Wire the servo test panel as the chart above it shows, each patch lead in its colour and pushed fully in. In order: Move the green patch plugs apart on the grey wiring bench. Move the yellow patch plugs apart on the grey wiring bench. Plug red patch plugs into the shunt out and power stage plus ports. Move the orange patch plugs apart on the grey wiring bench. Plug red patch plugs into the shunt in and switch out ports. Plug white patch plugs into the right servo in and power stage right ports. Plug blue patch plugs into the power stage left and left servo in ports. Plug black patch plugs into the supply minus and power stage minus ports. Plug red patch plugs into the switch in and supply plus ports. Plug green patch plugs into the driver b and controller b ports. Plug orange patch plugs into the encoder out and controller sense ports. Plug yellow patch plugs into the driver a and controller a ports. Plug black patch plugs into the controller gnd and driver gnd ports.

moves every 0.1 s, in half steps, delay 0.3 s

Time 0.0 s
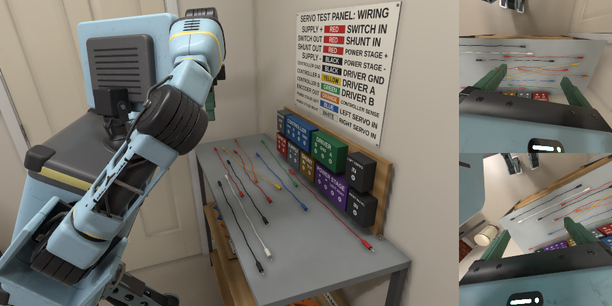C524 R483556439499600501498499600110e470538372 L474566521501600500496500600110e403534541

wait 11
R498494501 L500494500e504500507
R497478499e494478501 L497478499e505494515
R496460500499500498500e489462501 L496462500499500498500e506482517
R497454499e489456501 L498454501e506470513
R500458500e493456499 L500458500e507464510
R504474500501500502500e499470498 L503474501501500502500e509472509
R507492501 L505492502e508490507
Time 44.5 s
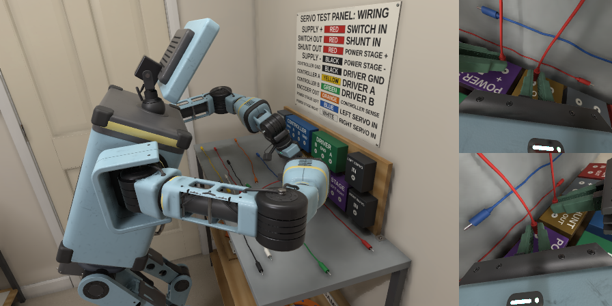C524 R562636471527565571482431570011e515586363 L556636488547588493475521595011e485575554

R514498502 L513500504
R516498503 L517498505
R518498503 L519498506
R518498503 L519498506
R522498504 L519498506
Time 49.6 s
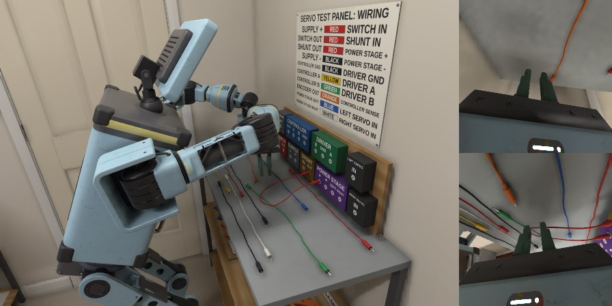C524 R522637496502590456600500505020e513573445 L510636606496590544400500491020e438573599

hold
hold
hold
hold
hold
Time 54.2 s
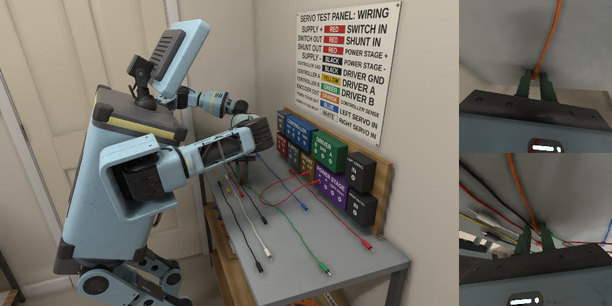C524 R502648503497590456600500494019e512579453 L507649618502590544400500506020e431579603

R504468495500496500500 L501466494501504498500e493478501
R512456488499488497500 L504456486501506498500
R525456474498478495500 L507458470503512497500
R538466464496466494500e505452474 L512466453505518498500
R551476453494456493500e504442467 L516474439506524496500e501490498
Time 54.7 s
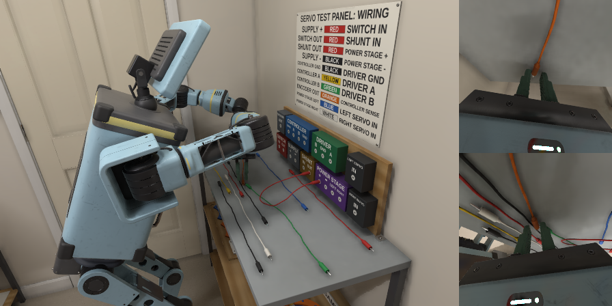C524 R502645502498590456600500495020e512576452 L507644618503590544400500507020e430577603

R556482446494450493500e509452456 L517482431507528494500e503486497
R559484445494448493500e513464447 L516488428507530494500
R559486445492448492500 L517488427506530496500
R558486447495448491500 L520486426507530494500
R558490447495446491500 L518490425507530494500
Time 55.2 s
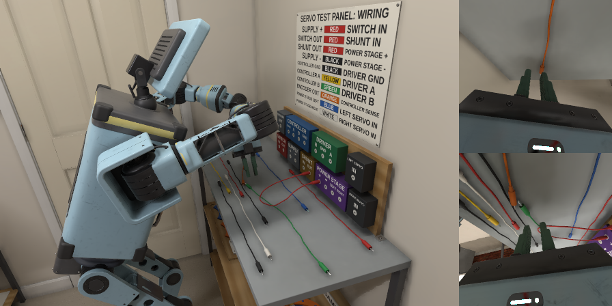C524 R513636492518588456596495528020e514564443 L510636605515587546403503525020e430572602

R558488447495446491500 L518488425507530494500
R558490447492448492500 L517488427506530496500
R559490450493448490500e507494414 L518490425506530496500
R558490451495448491500 L518492425509530495500
R555492450495448491500 L516492424509530495500e526490481
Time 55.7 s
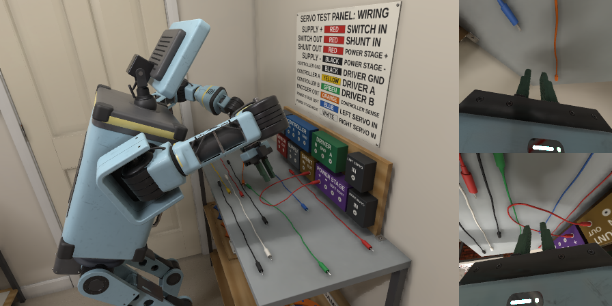C524 R528633478544583467570491571020e517558425 L515633585532583545414505551020e433570600

R554492452495448491500 L518490425507528494500e528484477
R554492452494448493500 L518492425507528494500
R552494451494446493500e479520384 L516496424507530494500
R551494453495446491500e474542379 L516494424507530494500
R551496453495448491500e466548383 L516496424507530494500
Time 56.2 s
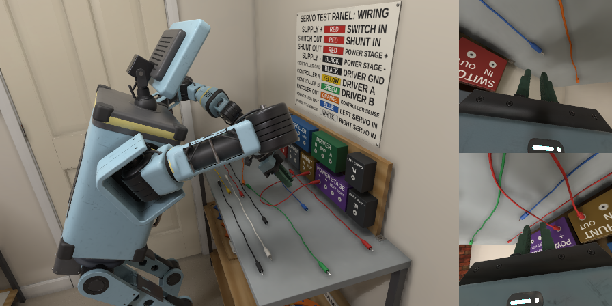C524 R544630464562578489528492596020e517556400 L519630565547578540432504573020e440567595

R548496456495452491500e461544395 L514498428506528496500
R541494461495458491500e461540415 L512496438504526495500
R530496472497468492500e469534441 L509498454503518497500
R519498482498478495500 L506500472503512499500
R510498491 L504498486501506498500
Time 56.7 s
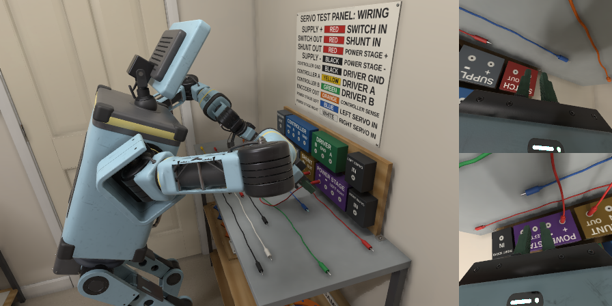C524 R559629450566573518476498597020e507567366 L524629543562573529456501590020e449566588

R503502497
hold
hold
B500499499
B497495494
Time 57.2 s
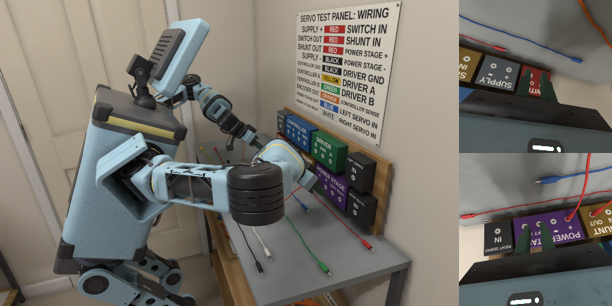C524 R562629447565572526463500593020e504570361 L525629537565572525463500593020e450565586

B493487485
L500498496 B489479476
B486474470
B485473468
B487477472
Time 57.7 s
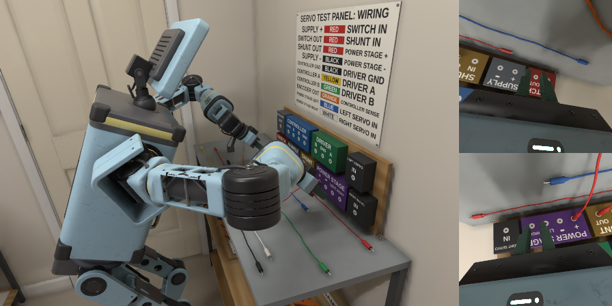C524 R561628439566572523466500594020e502570356 L527629531565572523466501594020e452565582

B491484481
B496493491
hold
hold
hold
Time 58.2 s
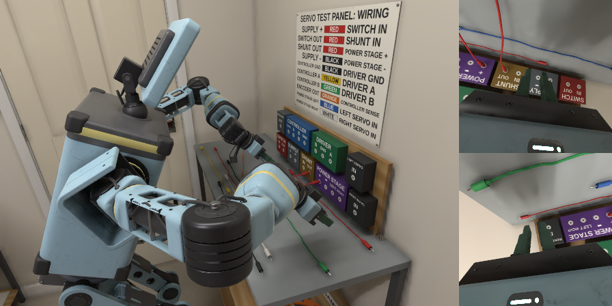C524 R556628409568571518475500597020e488570332 L530628504567572517475500597020e462565562

hold
hold
hold
hold
R512502502 L512502502
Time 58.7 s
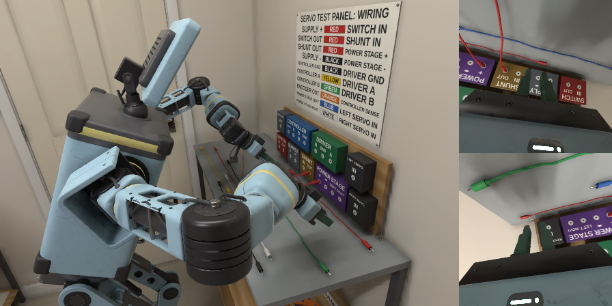C524 R556628410568572517475500597020e488570332 L530628505567572517475500597020e462565562

R526506504 L526506504
R546518507 L546516507
R560526509 L562526510
R566534511 L567534512
R562536510 L562536510
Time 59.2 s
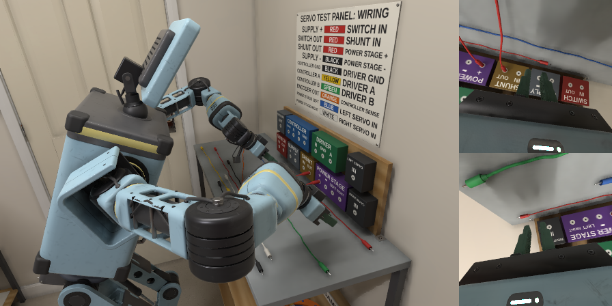C524 R560629410568572517475500597020e489570333 L534629505567572517475500597020e463566562

R544530507 L544530507
R528520504 L528520504
R512508502500500500500 L512510502
Re503494503
R500500500 L500500500
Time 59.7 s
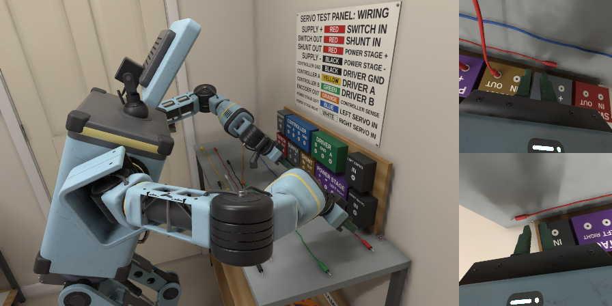C524 R575638413567572517475500597020e497573342 L549638507567572517475500597020e468573557

hold
R500502500500500500480 L502502501500500500480
R506506500 L506506502
R512514502 L512512503
R524524505 L522522509
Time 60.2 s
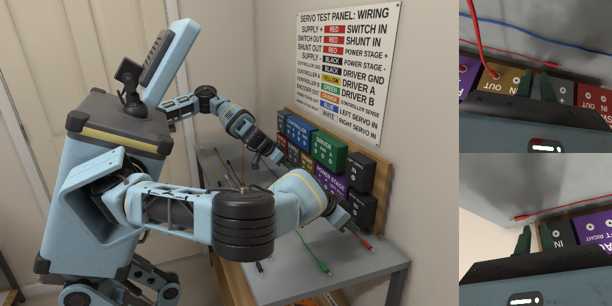C524 R576638413567572517475500597020e498573343 L550638507567572517475500597020e468574556

R531530507 L531532509
R533532508 L533534510
R529530507 L527530508
R517522505 L515520505
R502512501 L502514501
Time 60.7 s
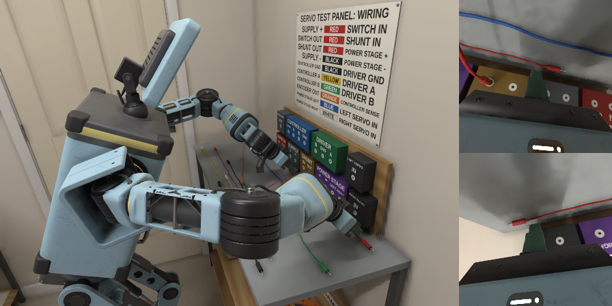C524 R581644414567572517475500597000e500575346 L555644509567572517475500597000e470577554

R485506495 L486506498
R471502491 L471502493
R462500489 L459500490e492488512
R453500488 L453500488
R452498488 L453496488
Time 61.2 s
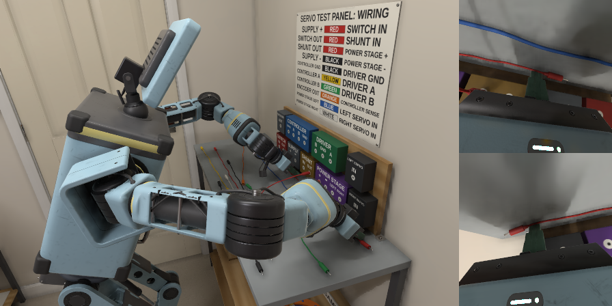C524 R581648414568572517475500597000e501578348 L555648509567572517475500597000e471580554

R455494489499500502519e481492473 L455494489500498500519
R465482490e483488478 L464482489
R475470493500504500500e486486483 L475470493500496500500
R487468494501512502500e493484494 L488466498499488504500
R499464496503522505500 L497462503497478503500
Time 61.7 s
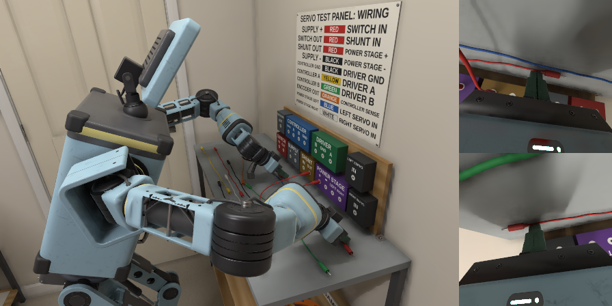C524 R570647411567572517475500597006e497578341 L544647506568572517475500597008e469578557

R506478493504536507500 L500478506493466504500
R507488492505546510500 L501490511489454507500
R507494492505552512500 L501496511489448507500
R507496492505554512500 L501496511489446507500
R505498491505554510500e528486548 L499498510489446507500
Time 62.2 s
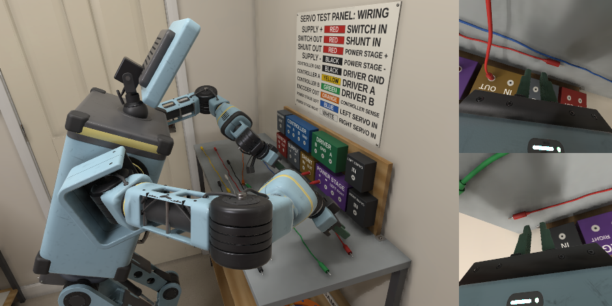C524 R569640409567574505496497600019e497574341 L542639507561574527456503590019e469574555

R505496491505556510500e523488549 L500496508489446507500
R503496490505556510500 L498498508489446507500
R502496492505554512500 L498498508489446507500
R502498492505554512500 L498498506489446507500
R502496494505554510500 L498496506489446507500
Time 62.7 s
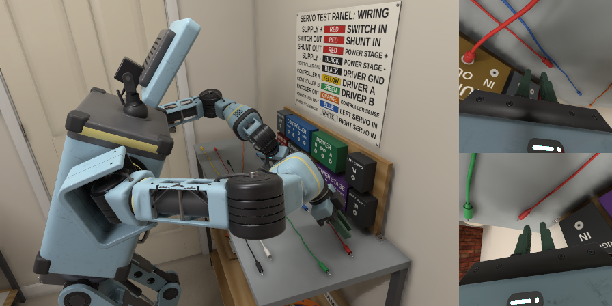C524 R570638407554581478546493589019e503571353 L542638510537581545418507556019e474576545

R501496496507554511500 L498496506489446507500
R501496496507552511500 L498496506490448505500
R501496496505550510500 L499496504490450505500
R499498498503544509500 L498498501492456506500
R501498498502532507500 L499498502494468505500
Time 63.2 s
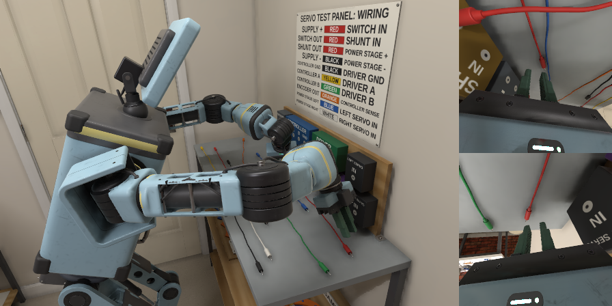C524 R570637405530587461584496555019e508572365 L541637511507587548400504508019e478579535

R501498498501520504500 L500498500497480503500
R500500500501510502500 L500500500
R500500500
hold
hold
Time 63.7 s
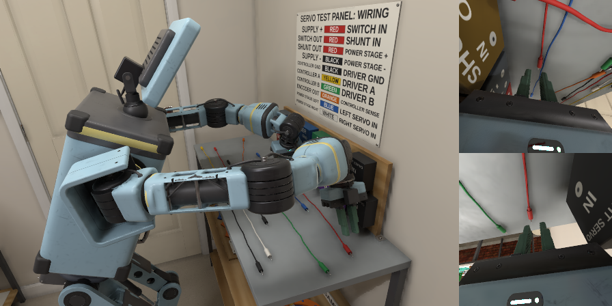C524 R570637405511590457596501526019e511574373 L541636512490590543403500477019e480581528

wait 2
R499508498500504500500 L497508503500496500500
R495520494500508500500 L494518507500490500500
R492536491500512500500 L491534510498486499500
R493544489501514498500 L488544511498484499500
R494544492500512500500 L491542508500488500500
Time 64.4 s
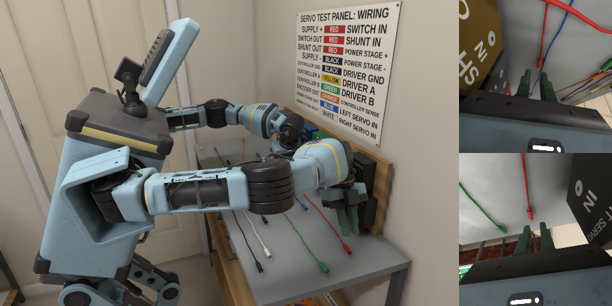C524 R570639404510590457597501523019e511575373 L540638512488590543403500474019e480582528

R495536494500508500500 L494536505500492500500
R499524498 L498524501
R499514498 L498514501
L500506500
R500502500
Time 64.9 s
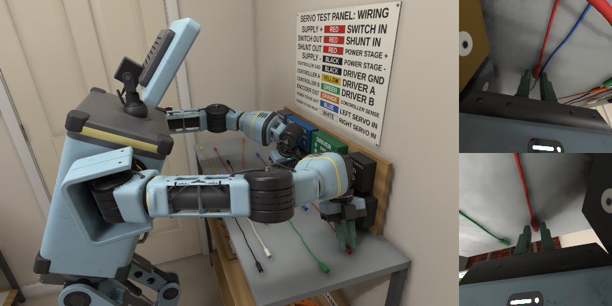C524 R568648402506590457599500514019e512580373 L539648514485590541406500465019e480587529

hold
R500502500500500500481 L500506500500500500481
hold
hold
hold
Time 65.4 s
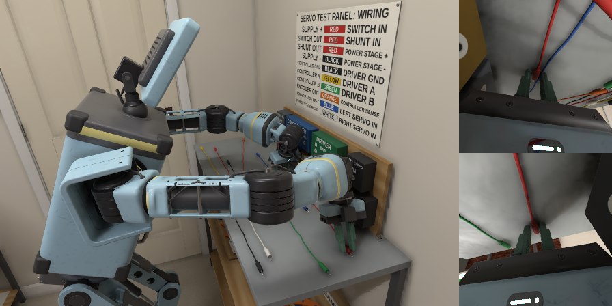C524 R568649402506590457599500514011e512581373 L538648514485590541406500465017e480588529

hold
hold
R501492502 L502494499
R499478504 L501482496
R494456507e495468494 L497458491
